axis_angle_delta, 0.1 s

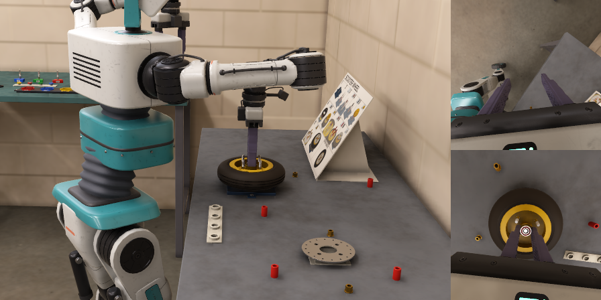R 368 -150 933, 0 0 -100, -59 -81 0, 27. L 390 337 1151, 0 0 -100, 100 6 0, 76. Base. Camera -689 -1435 1486, 57 76 -30, 81 -59 2

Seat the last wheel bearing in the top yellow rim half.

right position: 0.0 0.0 0.0; rotation: -0.92 -0.36 -0.14 0.1; gripper: 3.7
base: 0.0 0.0 0.0
